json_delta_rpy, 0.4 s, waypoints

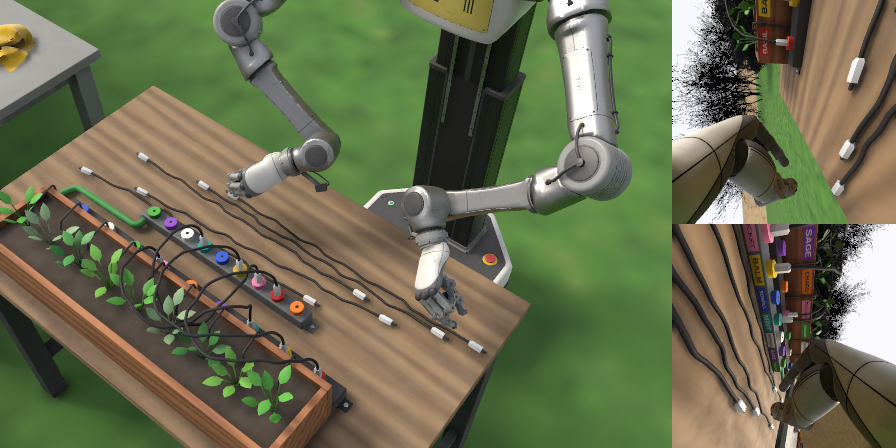R 566 -239 84, -4 -80 -60, 99 -10 6, 9, tips 16 33 134, 16 68 135, 7 47 80, -11 44 71. L 572 361 104, -3 79 -61, -100 -6 -3, 9, tips 16 -33 134, 17 -69 136, 7 -47 80, -11 -44 71. Base. Camera 1364 639 1340, -52 -38 -77, -61 79 2

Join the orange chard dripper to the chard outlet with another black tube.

{"right": {"position": {"x": -13.1, "y": -14.2, "z": -17.6}, "rotation": {"roll": -9.9, "pitch": 6.9, "yaw": 4.8}, "thumb": {"thumb_x": -0.2, "thumb_y": 0.4, "thumb_z": 0.1}, "index": {"index_x": -0.4, "index_y": 0.6, "index_z": 0.1}, "middle": {"middle_x": -0.1, "middle_y": -0.1, "middle_z": -0.1}, "ring": {"ring_x": 0.0, "ring_y": 0.0, "ring_z": 0.1}}, "left": {"position": {"x": -18.2, "y": 29.7, "z": -37.1}, "rotation": {"roll": 10.7, "pitch": 4.6, "yaw": -3.5}, "thumb": {"thumb_x": -0.1, "thumb_y": -0.1, "thumb_z": 0.0}, "index": {"index_x": -0.4, "index_y": -0.2, "index_z": 0.0}, "middle": {"middle_x": 0.0, "middle_y": 0.4, "middle_z": -0.1}, "ring": {"ring_x": 0.0, "ring_y": 0.0, "ring_z": 0.1}}, "base": {"forward": 0.0, "left": -0.1, "turn_left": 0.0}}
